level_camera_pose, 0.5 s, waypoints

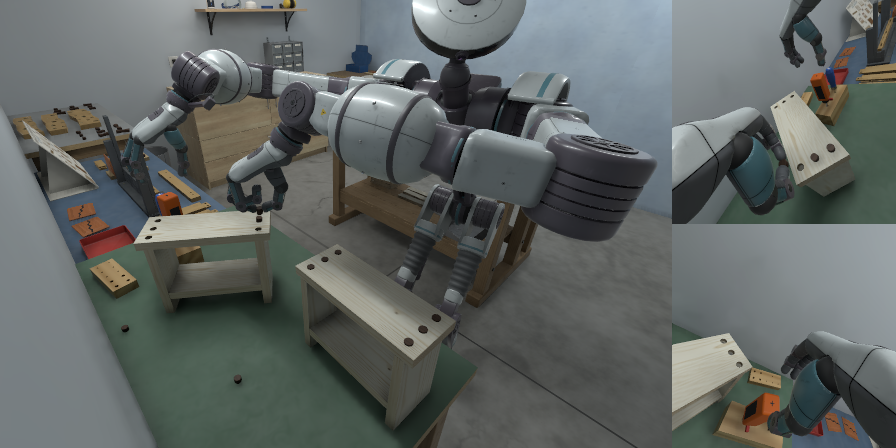R -438 351 803, -9 100 2, -84 -6 -54, 70, tips 21 13 153, 30 103 155, 6 103 155. L -169 380 651, 0 100 0, 99 0 14, 2, tips 24 -40 133, 27 -71 136, 9 -55 81. Base. Camera 646, 0 53 85, 100 0 0
R391588451491600502416494446070t500500500i500500500m500500500 L458595413500600500599500514002t500500500i500500500m500500500 B500500500

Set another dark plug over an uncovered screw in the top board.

L457602412499600500599501514000t500497499i501503499
